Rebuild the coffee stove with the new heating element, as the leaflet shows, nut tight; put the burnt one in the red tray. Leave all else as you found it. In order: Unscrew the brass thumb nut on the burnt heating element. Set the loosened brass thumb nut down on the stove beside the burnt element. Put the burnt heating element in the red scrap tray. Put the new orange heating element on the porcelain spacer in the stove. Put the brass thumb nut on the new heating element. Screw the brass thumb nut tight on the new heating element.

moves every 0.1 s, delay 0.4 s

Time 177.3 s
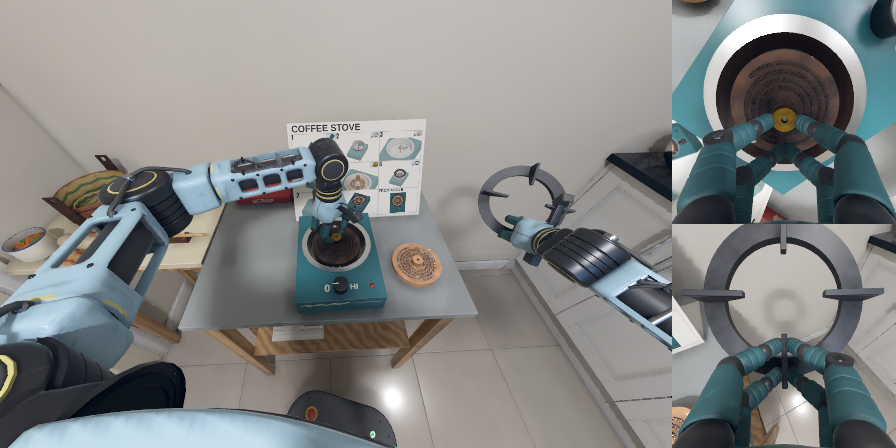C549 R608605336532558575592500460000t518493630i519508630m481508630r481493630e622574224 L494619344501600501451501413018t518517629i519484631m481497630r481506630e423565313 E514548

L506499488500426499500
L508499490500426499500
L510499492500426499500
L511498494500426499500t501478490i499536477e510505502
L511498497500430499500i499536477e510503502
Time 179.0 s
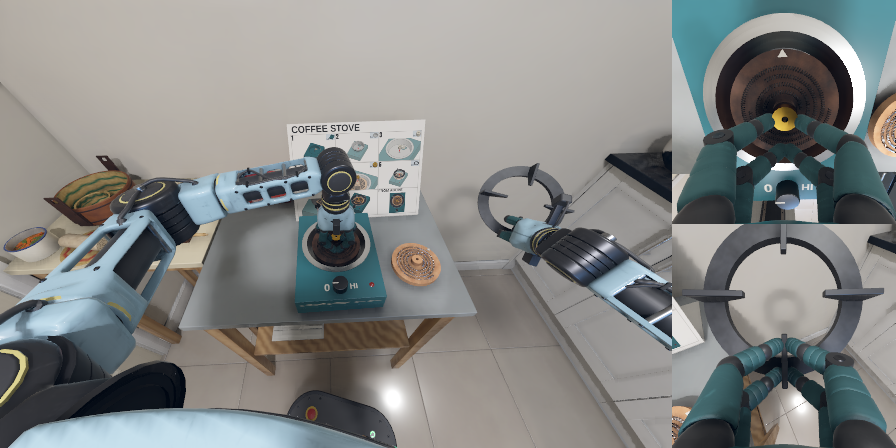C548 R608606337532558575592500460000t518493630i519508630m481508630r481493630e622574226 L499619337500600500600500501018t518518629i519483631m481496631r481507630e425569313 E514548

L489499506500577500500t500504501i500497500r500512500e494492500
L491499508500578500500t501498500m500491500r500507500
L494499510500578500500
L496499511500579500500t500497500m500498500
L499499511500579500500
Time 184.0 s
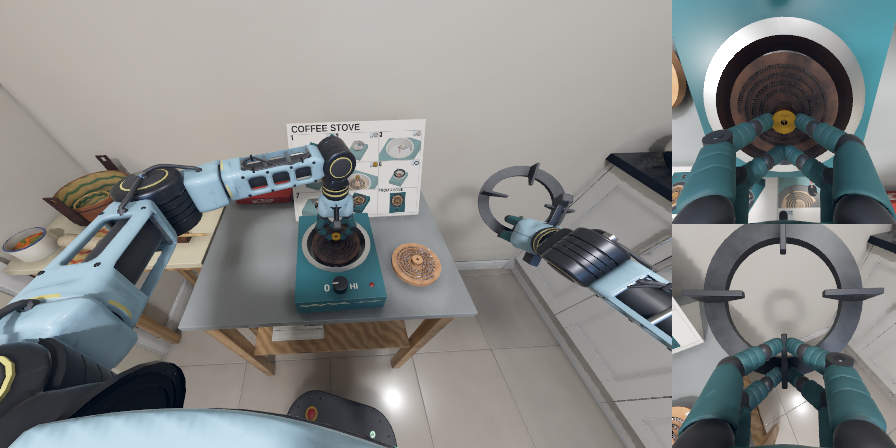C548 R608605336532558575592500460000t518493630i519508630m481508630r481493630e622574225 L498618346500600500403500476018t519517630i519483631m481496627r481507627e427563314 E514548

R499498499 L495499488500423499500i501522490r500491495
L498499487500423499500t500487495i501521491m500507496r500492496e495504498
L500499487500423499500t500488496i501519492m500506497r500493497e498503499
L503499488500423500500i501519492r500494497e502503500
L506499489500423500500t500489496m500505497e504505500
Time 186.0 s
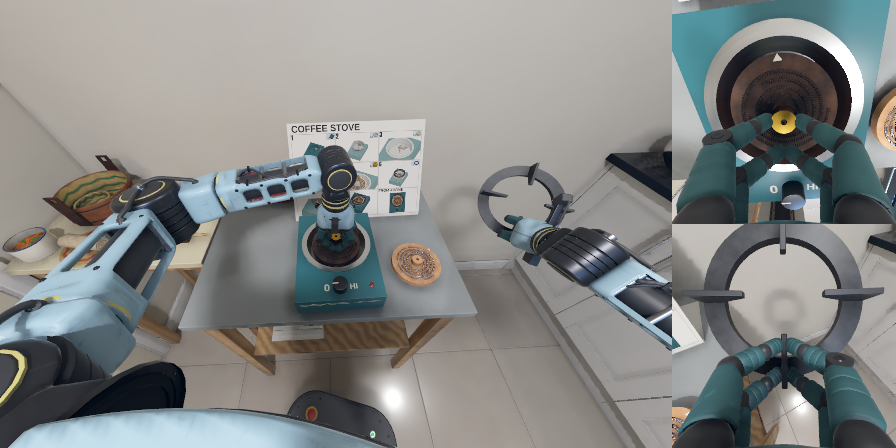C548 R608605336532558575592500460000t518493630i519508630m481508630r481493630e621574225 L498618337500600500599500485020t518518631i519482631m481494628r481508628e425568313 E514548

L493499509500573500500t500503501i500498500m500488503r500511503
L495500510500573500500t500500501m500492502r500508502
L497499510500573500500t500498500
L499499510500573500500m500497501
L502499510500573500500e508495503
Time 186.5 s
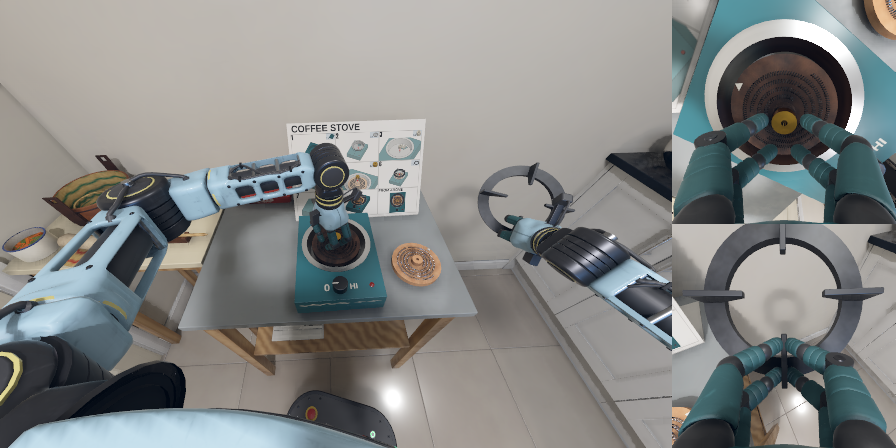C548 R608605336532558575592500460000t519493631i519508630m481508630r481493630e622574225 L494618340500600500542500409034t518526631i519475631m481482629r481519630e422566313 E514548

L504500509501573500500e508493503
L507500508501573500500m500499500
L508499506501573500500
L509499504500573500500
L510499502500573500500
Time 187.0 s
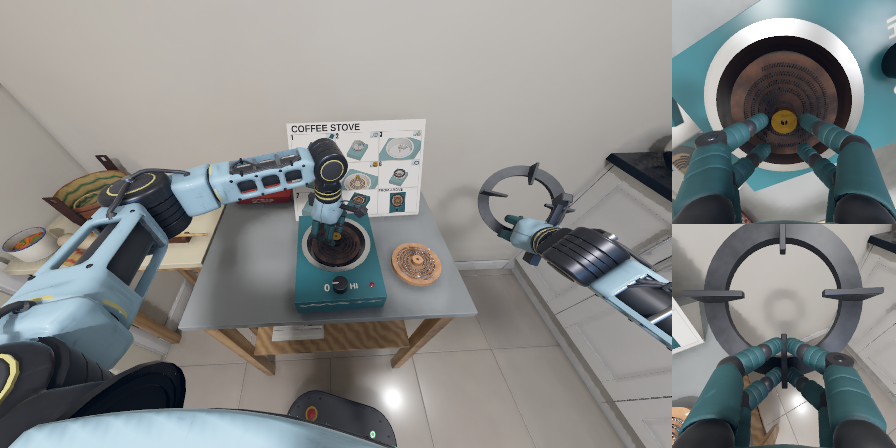C548 R608605336532558575592500460000t519493631i519508630m481508630r481493630e622574225 L495618344500600500443500418031t518524631i519476631m481477631r481523631e424564313 E514548

L511499499500573500500
L510499497501573500500e512497503
L509499494501573500500e508495502
L508499492501573500500e507495502
L507499491500573500500e505497501
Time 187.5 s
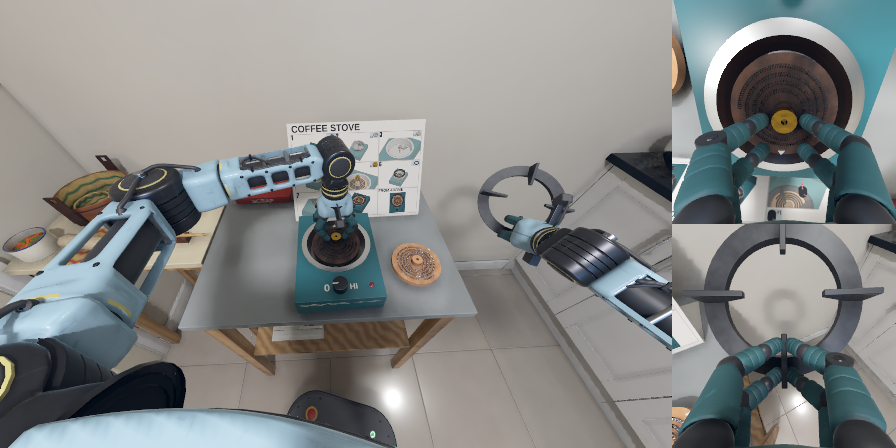C548 R608605336532558575592500460000t519493631i519508630m481508630r481493630e621574225 L499618346500600500400500508031t518524631i519476631m481476631r481523631e429563314 E514548

L505500489500573500500e504498501
L503500488500573500500e503498501
L501499487500573500500e499497500
L498499488500573500500
L495499488500573500500
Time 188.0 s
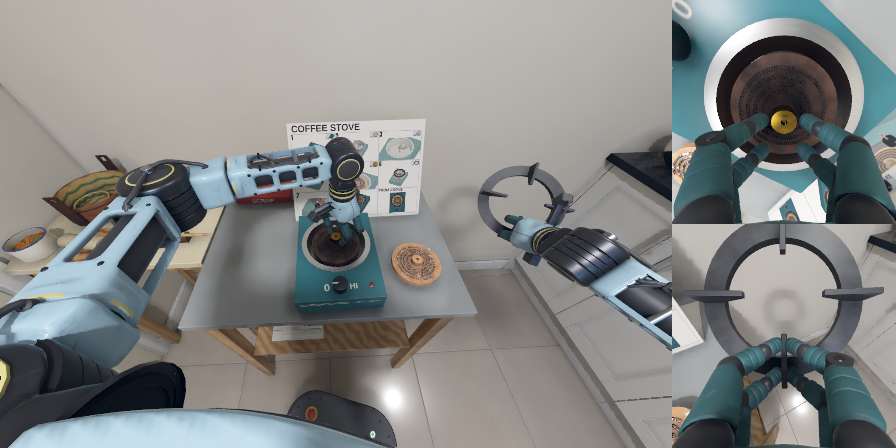C548 R608605336532558575592500460000t519493631i519508630m481508630r481493630e621574225 L503618344500600500456500590031t518524631i519476631m481476631r481523631e431562315 E514548

L493500489501573500500
L491500490501573500500
L492499492500560500500
L494499495500538500500
hold
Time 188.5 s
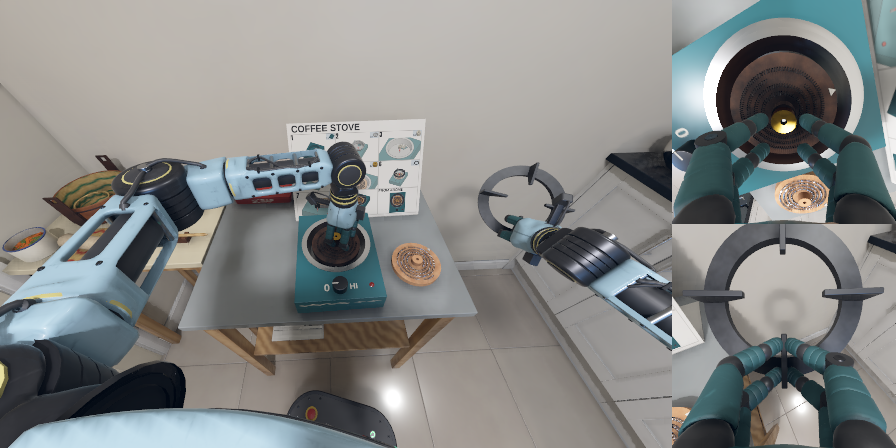C548 R608605336532558575592500460000t519493631i519508630m481508630r481493630e621574225 L502618339500600500555500583031t518524631i519476631m481476631r481523631e429561315 E514548

hold
L499500499500501500500
hold
hold
L499499499500498500500t500495500i500505500m500505500r500496500
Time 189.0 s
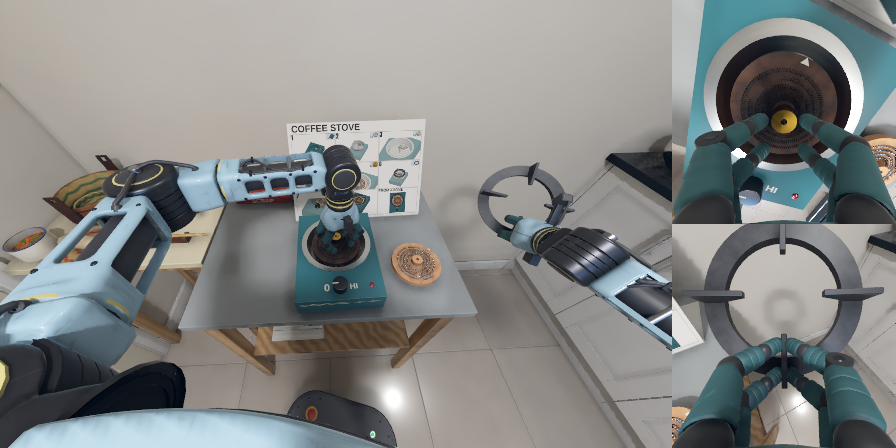C548 R608605336532558575592500460000t519493631i519508630m481508630r481493630e622574225 L501618337500600500590499543031t518524631i519476631m481476631r481523631e427561314 E514548

L499499499500496500500e503497501
L499499500500492500500t500495500i500505500e503496501
L500499501500485500500t500496500i500505500m500505500r500496500
L503499503500466500500t500496499i500506498m500506498r500495499
L505499505500446500500t500487494i500521491m500520492r500481492
L505499508500432500500t500478489i500533482m500530483r500470484
L504499510500426500500t500478489i500534481m500527484r500473484e511502502
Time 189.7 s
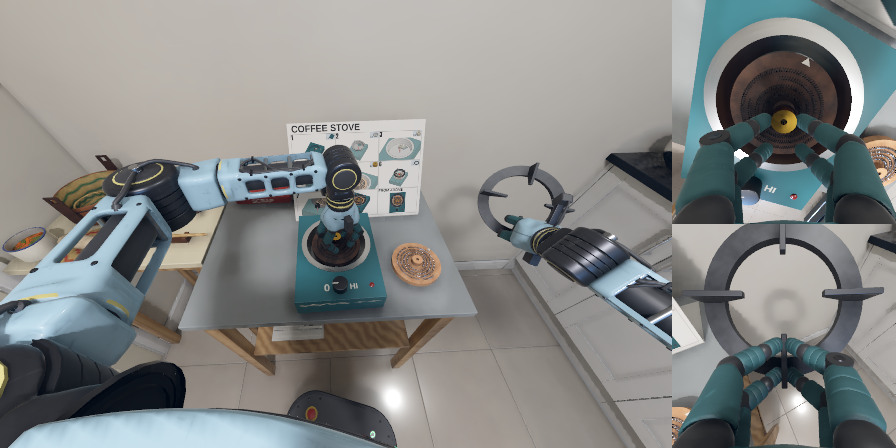C548 R608605336532558575592500460000t519493631i519508630m481508630r481493630e621574225 L501618338500600500588500547022t518519631i519481631m481481631r481520631e427560315 E514548

L502498511500424500500t500478490m500518489r500481489e507500501
L499498511501423500500t500480492i500532483m500516491r500483491e506500501
L497498511501423500500t500481492i500531484r500484492e502500500
L494498510501423500500t500482492m500515492r500485492
L492498509500423500500t501483493i500528486m500513493r500487493
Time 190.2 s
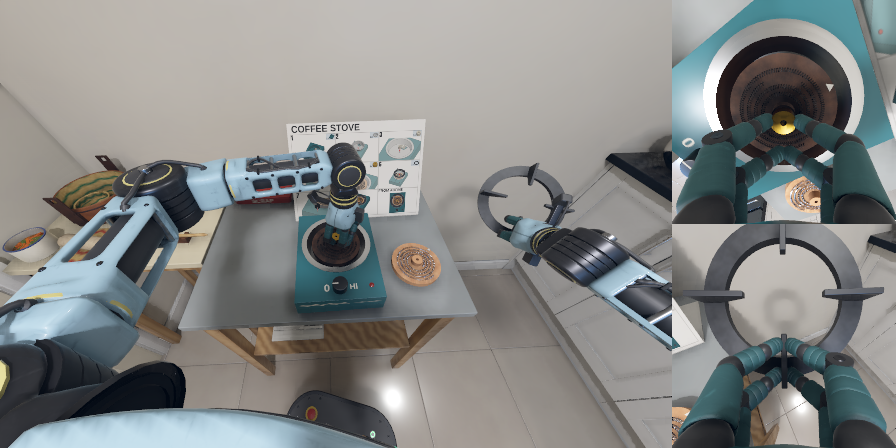C548 R608605336532558575592500460000t519493631i519508630m481508630r481493630e621574225 L503618340500600499527501596017t518516630i519482631m481495626r481506626e431562315 E514548

L490498507500423500500t501485494i500526488m500511494r500489494
L488499505500423500500i500524489m500510495r500491495e495502499
L487499503500423500500t500486495i500523490m500508496r500492496e493500499
L487498500500423500500t500487496i500522491
L487498497500423500500m500507497r500493497
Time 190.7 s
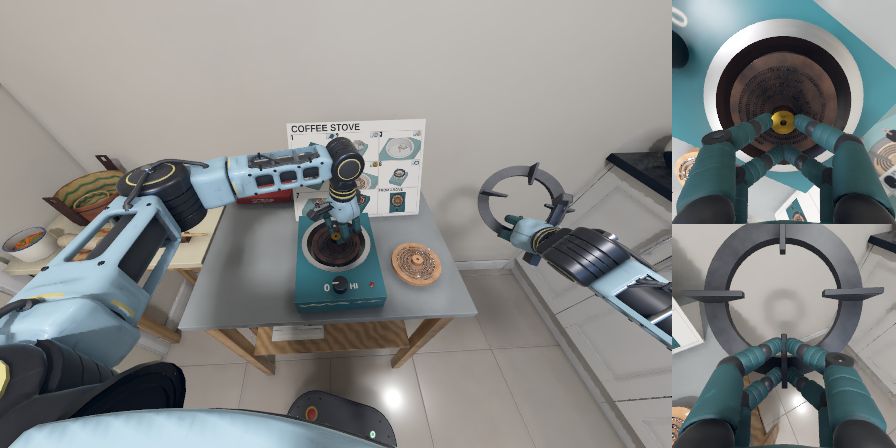C548 R608605336532558575592500460000t519493631i519508630m481508630r481493630e622574225 L502618345500600500427500568018t519516630i519482631m481495626r481506626e430562315 E514548

L488499495500423500500t500487495i500521491m500506497r500494497
L488499493500423500500t500488496i500519493m500505498r500495498
L490499490500423500500t500490496i500516494m500503499r500497499e490502497
L492499489500423500500t500491497i500515495m500502500r500499500
L495499488500423500500t500492497i500514495m500501500r500499500
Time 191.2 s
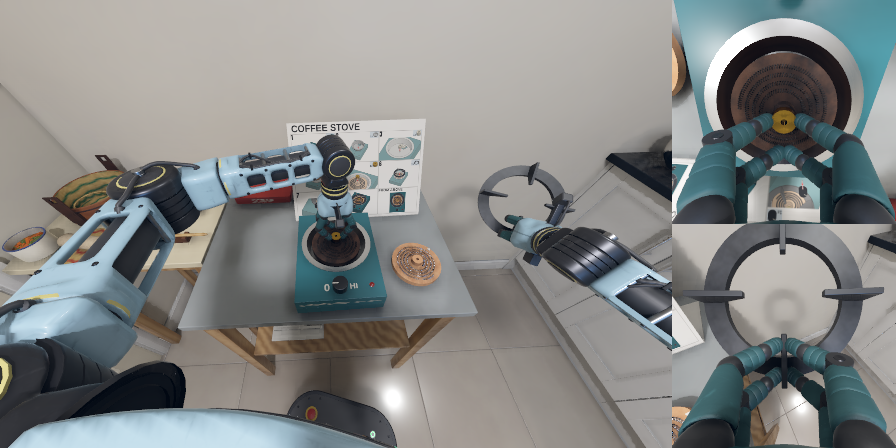C548 R608605336532558575592500460000t519493631i519508630m481508630r481493630e622574225 L497618346500600500406500466018t519517631i519483631m481494627r481506627e426563314 E514548

L497499487500423500500i500513496m500499500r500501500
L500499487500423500500t500493498i500512496e499505499
L503499487500423500500i500511496m500499500r500501500e501502500
L505500489500422500500t500492498i500512496m500501500r500499500
L507500490500423500500t500490497i500514495m500502499r500498499
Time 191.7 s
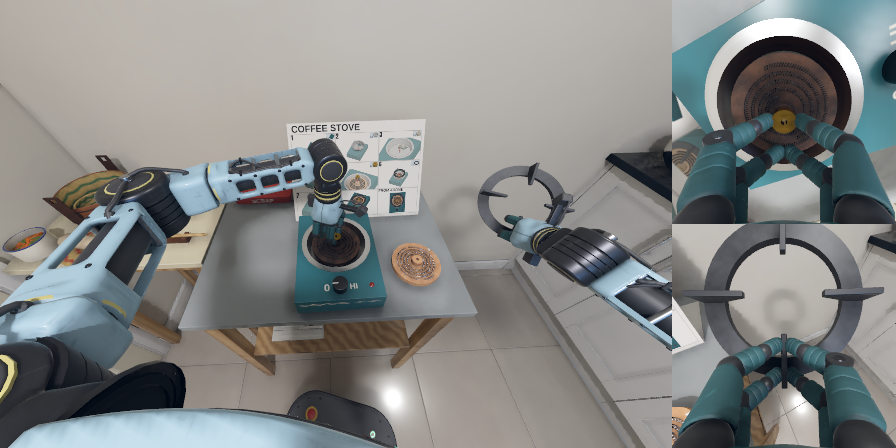C548 R608605336532558575592500460000t519493631i519508630m481508630r481493630e622574225 L494618342500600500487500401019t519518631i519482631m481493628r481507628e422565313 E514548

L509500492500423499500m500503499r500497499
L509499495500427499500t500491497i500513495m500501499r500499499
L507499497500447500500t500492497i500512495
L503499498500470500500t500493498i501511496m500499501r500501501
hold
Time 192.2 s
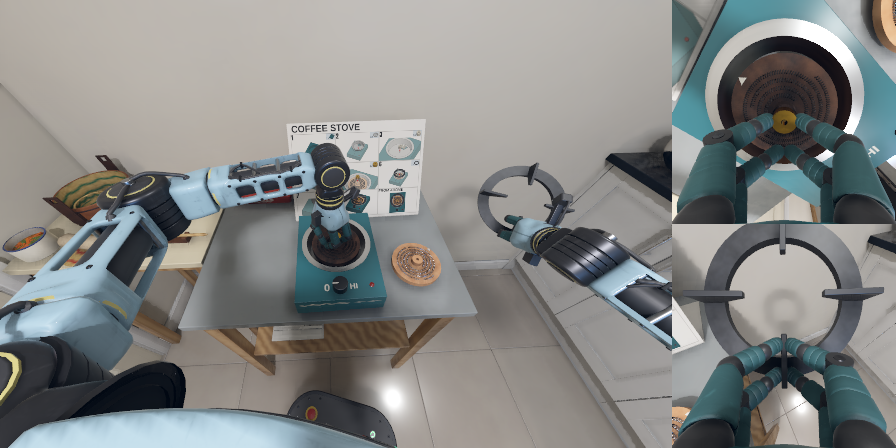C548 R608605336532558575592500460000t519493631i519508630m481508630r481493630e622574225 L496618338500600500582500443019t519518631i519482631m481493627r481508627e424567313 E514548

Lt500491497i501514495m500501500r500499500
Li501513495
Lt500492498i501512496m500500499r500500499
L497500499500513500500t500496499i500506498m500499500r500501500e500495501
L493500500500535500500t501500500i500499500
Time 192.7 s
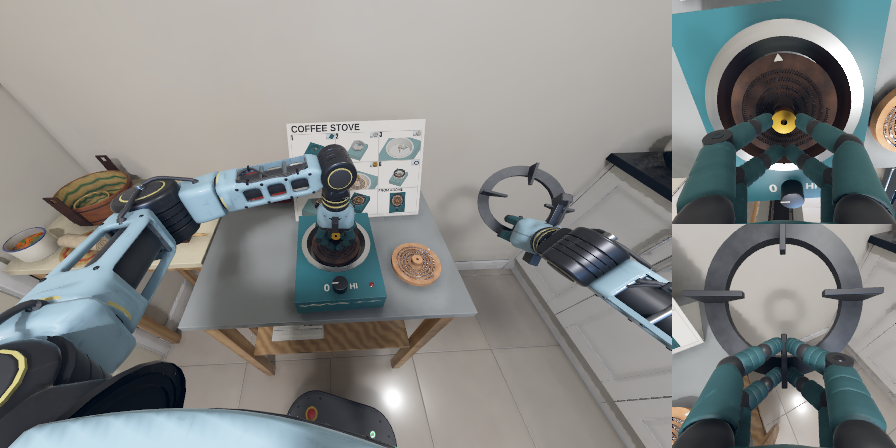C548 R608605336532558575592500460000t519493631i519508630m481508630r481493630e621574225 L498618337500600500600500497019t519518631i519482631m481492628r481508628e425568313 E514548

L490500502500555500500t500502500i500498500m500498501r500502501
L488499504500567500500t500504500i500496500m500496501r500504501
Rt499529482r500542459 L489499506500571500500t499507500i500494500m500489502r500510502
L491499508500573500500t499506500m500488502r500512502e497495500
L493500509500573500500t500503500i500498500m500489502r500510502e499492501
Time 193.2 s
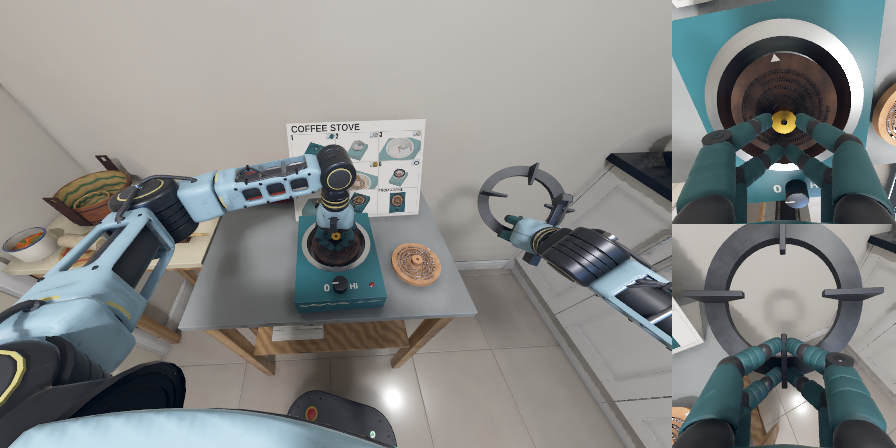C548 R608605336532558575592500460000t519493631i519508630m481508630r481493630e621574225 L497618337500600500597500477021t519518631i519481631m481492628r481509628e424567313 E514548

L495500510500573500500t500499500r500507502
L497499510500573500500m500496501r500504501
L500499510500573500500m500497501
L503499510500573500500r500502500
L505499509500573500500
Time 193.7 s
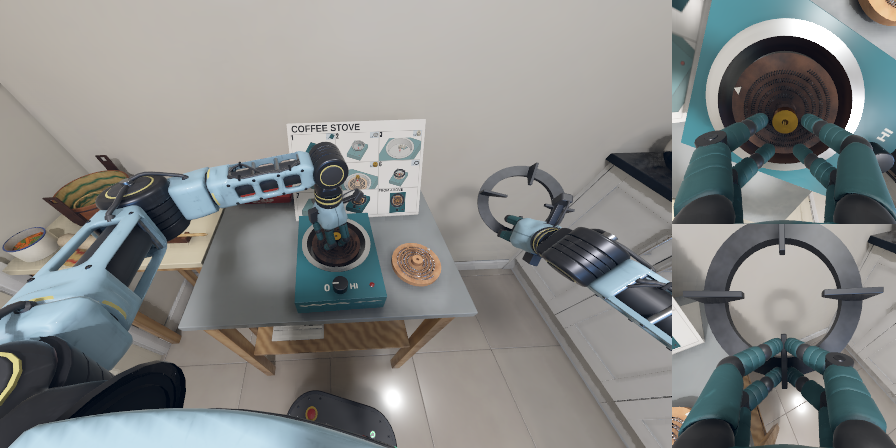C548 R608605336532558575592500460000t518493631i519507630m481508630r481493630e622574225 L494618340500600500532500405034t518526631i519475631m481480630r481520630e422565313 E514548

L506499508500573500500e510495503
L508499506500573500500e511495503
L509499504500573500500e512496503
L510500501500573500500e512496503
L510500499500573500500
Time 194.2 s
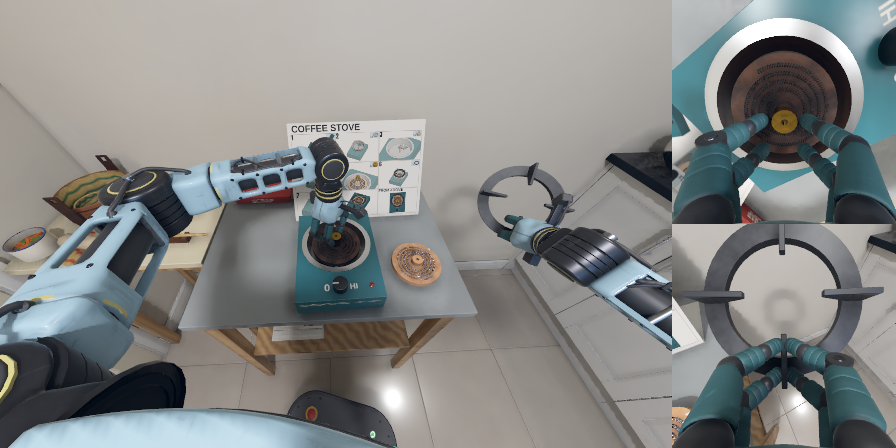C548 R608605336532558575592500460000t518493631i519507630m481508630r481493630e622574225 L495618345500600500435500424032t518524631i519476631m481476631r481524631e425564314 E514548

L510499497500573500500
L510499495500573499500
L509499493500573499500
L507500491500573500500e506498501
L505499489500573500500e504496501
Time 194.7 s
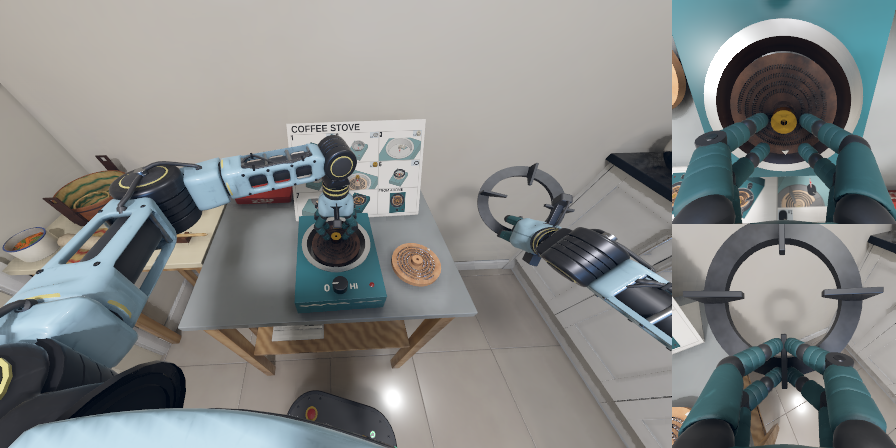C548 R608605336532558575592500460000t518493631i519507630m481508630r481493630e621574225 L499618346500600500402500518032t518524631i519476631m481476631r481524631e429562315 E514548

L503499488500573500500e500496500
L500499487500573500500e498497500
L498499487500573499500e497497500
L495499488500573500500
L493500489500572500500
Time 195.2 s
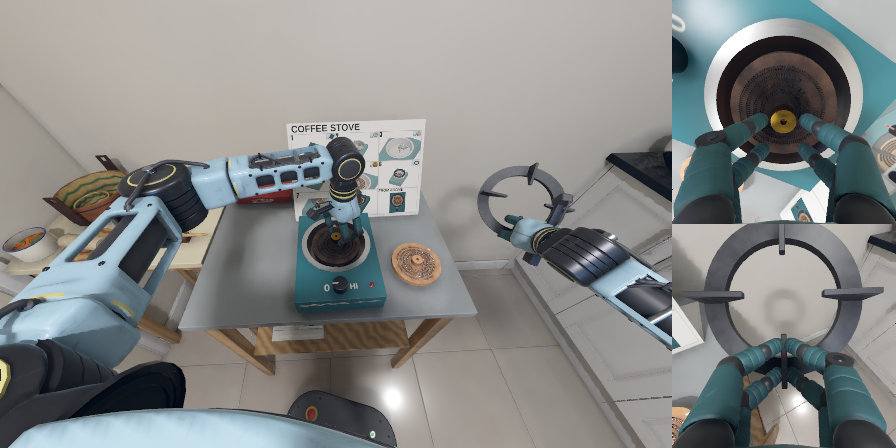C548 R608605336532558575592500460000t518493631i519507630m481508630r481493630e621574225 L503618343500600500466500594032t518524631i519476631m481476631r481524631e431561315 E514548

L491500490500572500500
L492500492500560500500
L494499495500539500500
hold
hold
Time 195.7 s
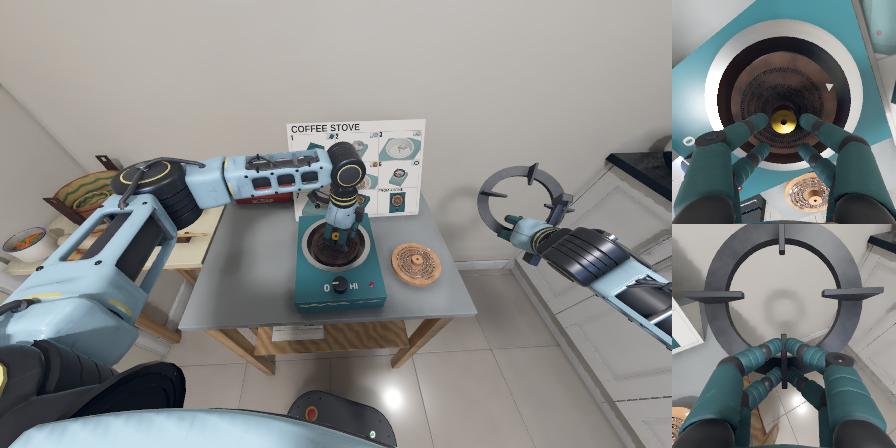C548 R608605336532558575592500460000t518493631i519507630m481508630r481493630e621574225 L502618339500600500563500577032t518524631i519476631m481476631r481524631e428561315 E514548

hold
hold
L499500499500498499500t500494500i500506500m500505500r500495500
L500500499500496499500
L500500499500492499500t500494500i500506500m500505500
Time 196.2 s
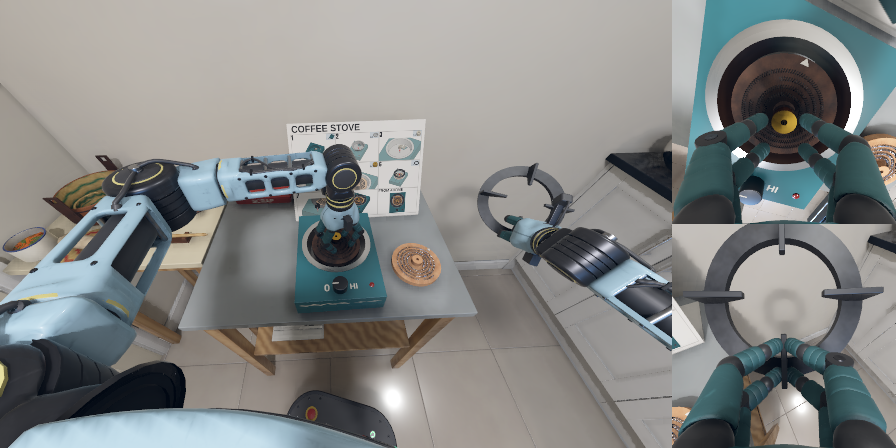C548 R608605336532558575592500460000t518493631i519507630m481508630r481493630e621574225 L500618338500600500591500542032t518524631i519476631m481476631r481524631e427561314 E514548

L501499500500485500500i500504500m500505500r500495500
L503499502499466500500t500494498i500509497m500508497r500493498e508498502
L505499505499446500500t500485493i500523490m500521491r500479491
L505499508500431500500t500479489i500531483m500528484r500472485
L504499510500425500500t500482492i500527487m500518490r500481490
L501499510500424500500t500485494i500524489m500509496r500491496
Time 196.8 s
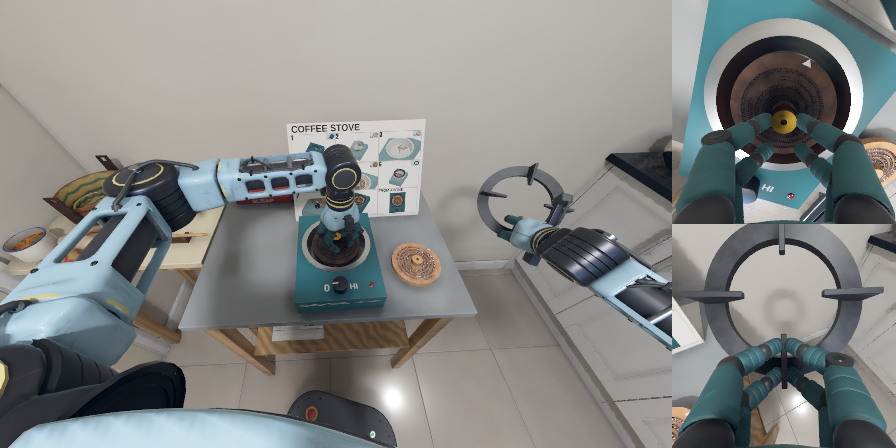C548 R608605336532558575592500460000t518493631i519507630m481508630r481493630e621574225 L501618338500600500585500552021t518518632i519481632m481483631r481518631e428561315 E514548

L499499511500423500500t500486494i500523489m500508496r500492496e506500501
L496499511500423500500t500487495i500522490m500507497r500493497
L494499510500423501500i500521491m500507497r500493497
L492499508500423501500m500506497r500494497
L490499507500423501500t501488495i500520491
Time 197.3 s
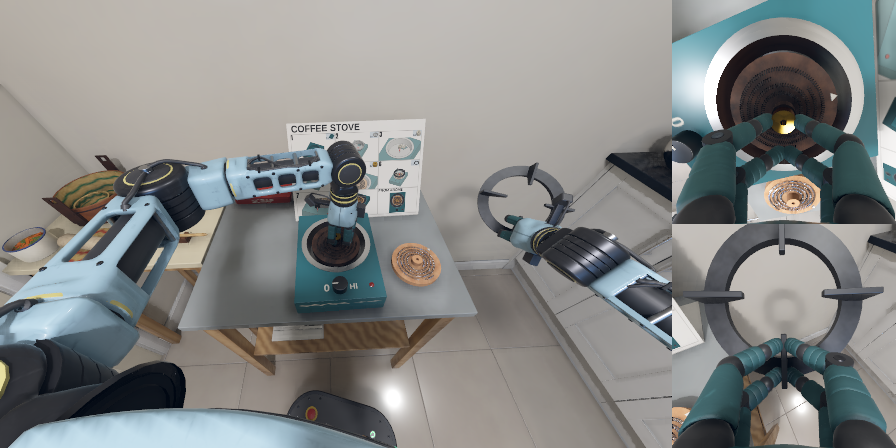C548 R608605336532558575592500460000t518493631i519507630m481508630r481493630e621574225 L503618341501600499505501600018t518517630i519482631m481495626r481506626e431562315 E514548

L488499505500423500500e494501499
L487498502500423500500e493501499
L486498499500423500500e490501498
L487499497500423500500t500486495i500521490m500507496r500492496e491503498
L487499494500423500500e491502498
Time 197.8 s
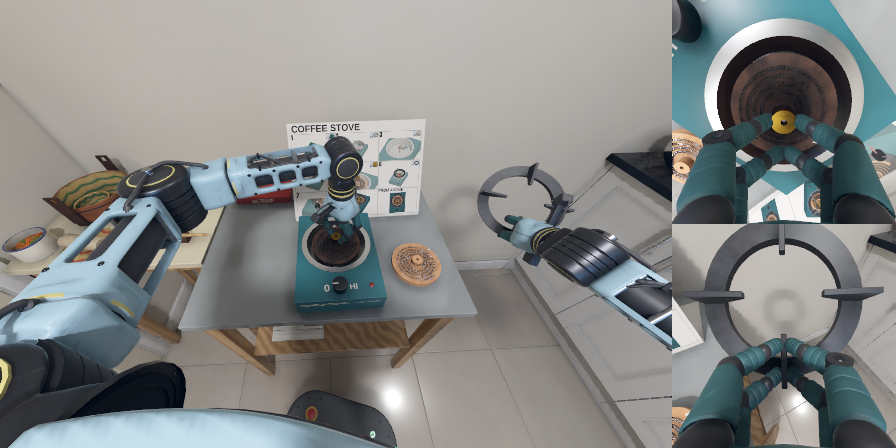C548 R608605336532558575592500460000t518493631i519507630m481508630r481493630e622574225 L501618346500600499414501550018t518517630i519483631m481494626r481506627e430563315 E514548

L489499492500423500500e489502497
L491499490500423500500e490503497
L493499488499423500500e493503498
L495499487499423500500
L498499487499423500500
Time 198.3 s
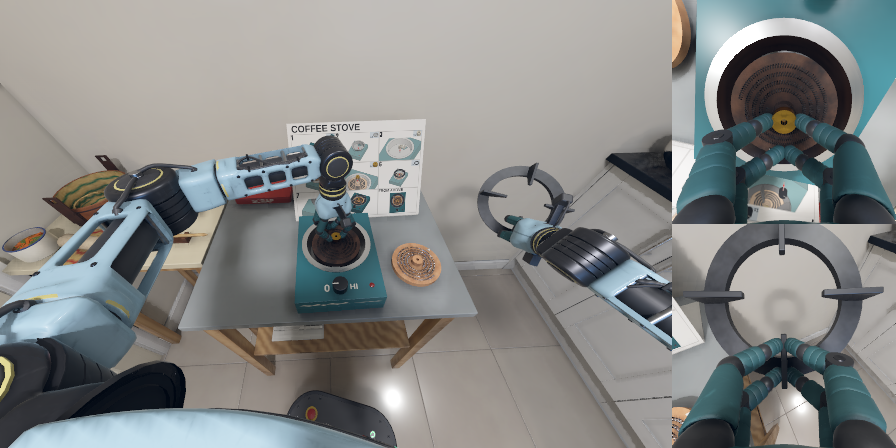C548 R608605336532558575592500460000t518493631i519507630m481508630r481493630e622574225 L496618345501600500416500446018t519517630i519483631m481495626r481506627e425563314 E514548

L501499487500423500500
Rt501529481 L503499487500423500500
L505499489500423500500e505503501
L508499490499423500500e506503501
L509499493499422500500e509502502
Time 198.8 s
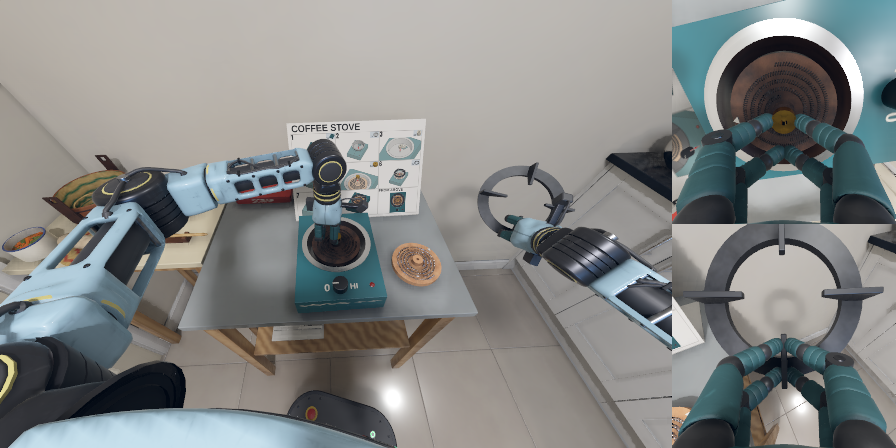C548 R608605336532558575592500460000t518493631i519507630m481508630r481493630e622574225 L494618341500600500509500400018t519517630i519483631m481495626r481506627e422565313 E514548

L510499495500426500500
L507499497500447500500
L503499498500471500500
hold
L499499499
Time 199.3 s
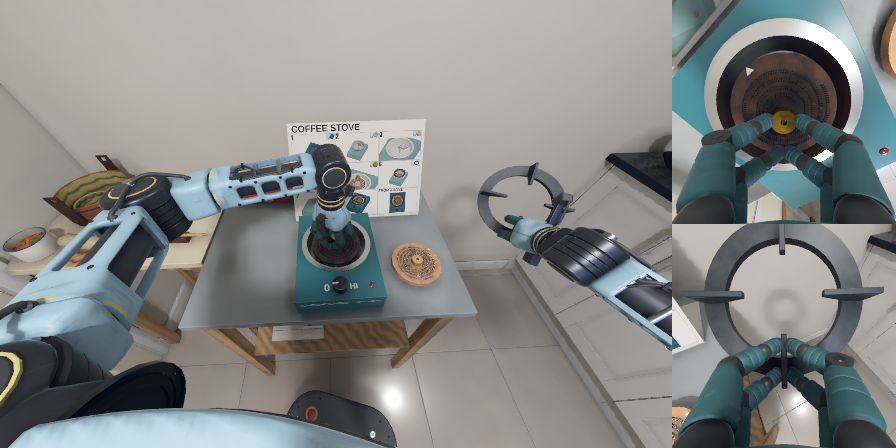C548 R608605336532558575592500460000t519493631i519507630m481508630r481493630e622574225 L497618337500600499593499462018t519517630i519483630m481495626r481506627e424567313 E514548

hold
hold
L495499500501523500500t500493498i500511496m500504498r500496498
L491499501501546500500t499500500i500499500m500501500r500501500
L489499503501565499500t500502500i500498500m500498500r500502500
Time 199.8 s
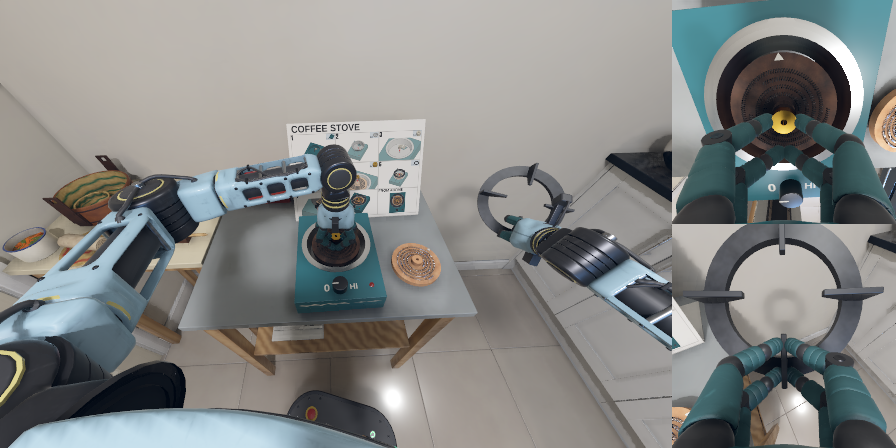C548 R608605336532558575592500460000t519493631i519507630m481508630r481493630e621574225 L498618337500600499600500498018t519517630i519482630m481495626r481506627e425567313 E514548

L489499505500571499500t500504500i500496500m500496500r500504500e493495499
L490499507500572500500t500506500i500495500m500490502r500509502e496494500
L491499508500573500500t500506500i500495500m500488503r500511503e496493500
L494499509500573500500t500503500i500498500m500488503r500511503e500494501
L496499510500573500500m500491502r500508502e501494501
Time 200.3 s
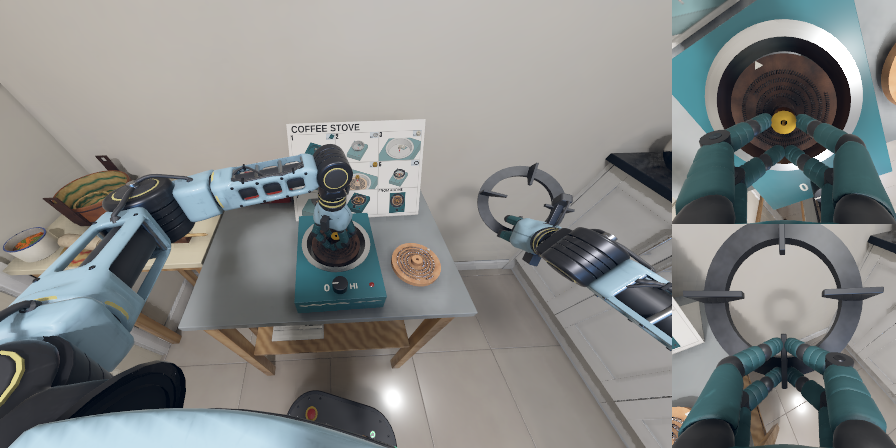C548 R608605336532558575592500460000t519493631i519507630m481508630r481493630e621574225 L496618338501600500581499442024t518520631i519479631m481493627r481509627e423567313 E514548

L499500510500573500500t500499500m500494502r500506502
L501500510500573499500
L504500509500573499500m500498501
L505499509501573499500
L507499507501573500500e510494503
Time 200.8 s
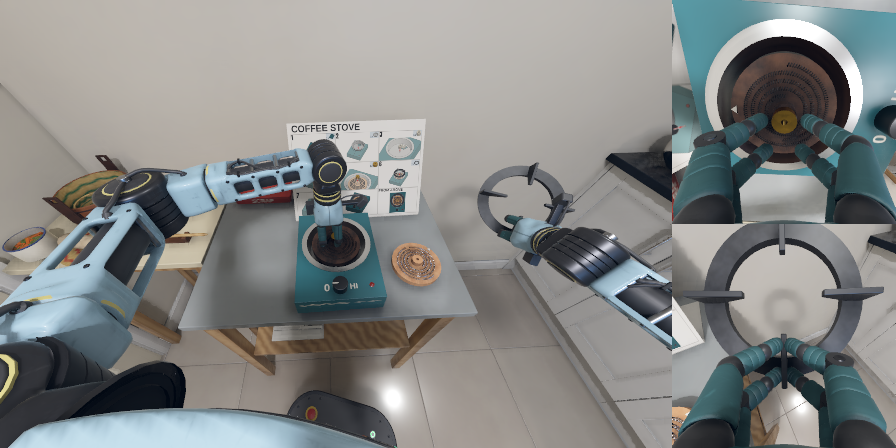C548 R608605336532558575592500460000t519493631i519507630m481508630r481493630e622574225 L494618342500600499491499400033t518525631i519476631m481478630r481522630e423564313 E514548

L509499505501573500500
L510499503501573500500
L510499501500573500500
L510499498500573499500
L510499496500573499500e510498502
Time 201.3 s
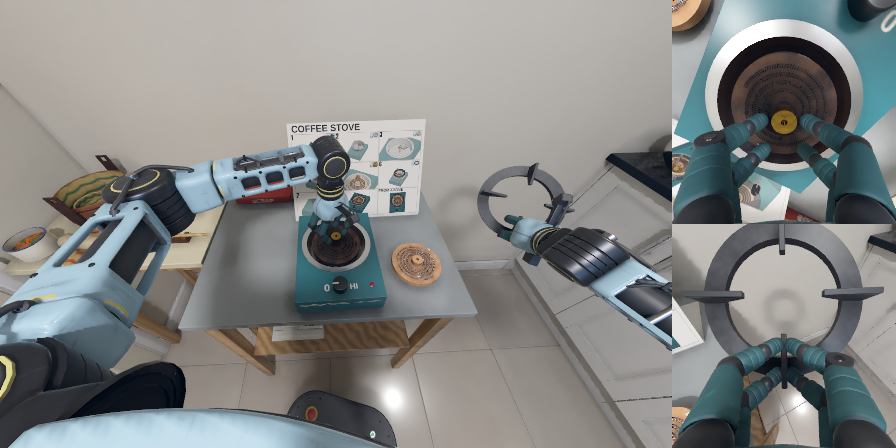C548 R608605336532558575592500460000t519493631i519507630m481508630r481493630e622574225 L497618346500600500410500457032t518524631i519476631m481477631r481524631e426563314 E514548

L509500493501573499500e508496502
L508499492501573500500
L506500490501573500500
L504499489500573500500
L501499488500573499500
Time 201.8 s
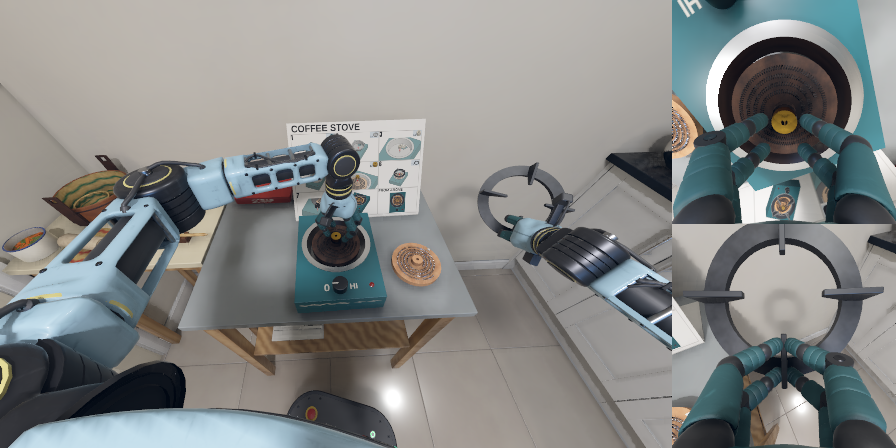C548 R608605336532558575592500460000t519493631i519507630m481508630r481493630e621574225 L501618346501600499417501556032t518524631i519476631m481477631r481524631e430562315 E514548

L499499487500572499500e498498500
L497500487500572499500e494497499
L495500488501573500500e493495499
L492499489501573500500
L491499491501569500500
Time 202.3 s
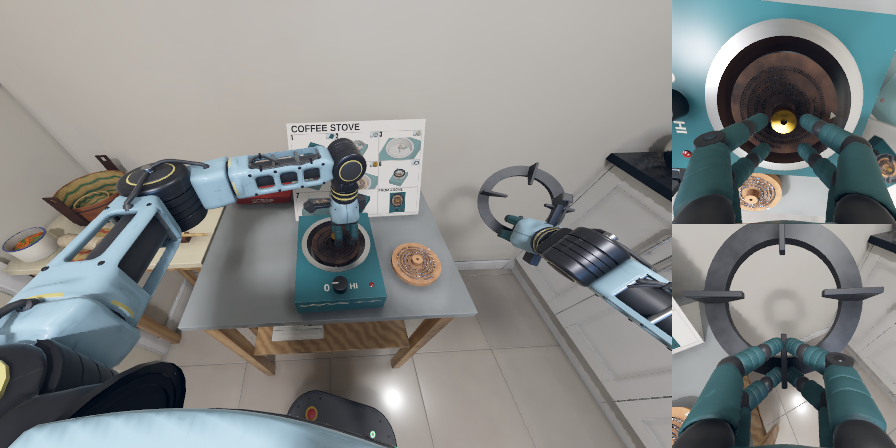C548 R608605336532558575592500460000t519493631i519507630m481508630r481493630e621574225 L503618341501600499506500600032t518524631i519476631m481477631r481524631e430562315 E514548

L493499493500550500500
hold
hold
hold
hold
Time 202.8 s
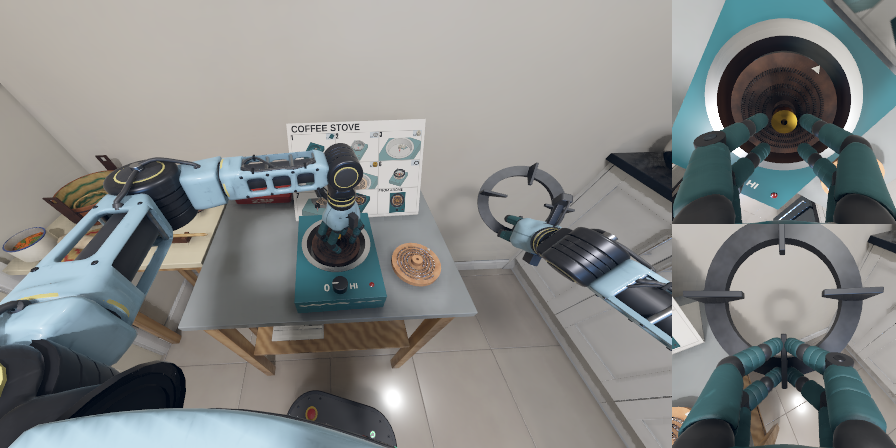C548 R608605336532558575592500460000t519493631i519507630m481508630r481493630e621574225 L501618338500600500586500551032t518524631i519476631m481477631r481524631e427560315 E514548

L498500499500500500500
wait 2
Lt500496500i500504500m500505500r500495500
L499499500
Lt500496500i500504500r500495500
Lt500496500i500504500m500505500r500495500
Lt500496500i500504500m500505500r500495500
